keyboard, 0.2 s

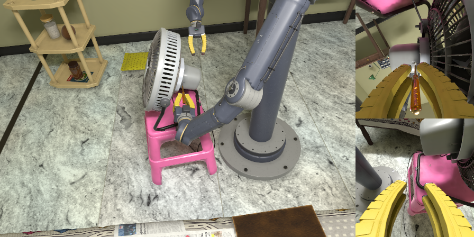R 28 931 1313, 1 64 -77, -100 0 -2, 35. L -66 931 968, -5 4 100, -96 -28 -4, 9. Camera 1589, -7 74 66, 100 10 0

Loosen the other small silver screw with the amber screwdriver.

R> x1 L> w1 x9
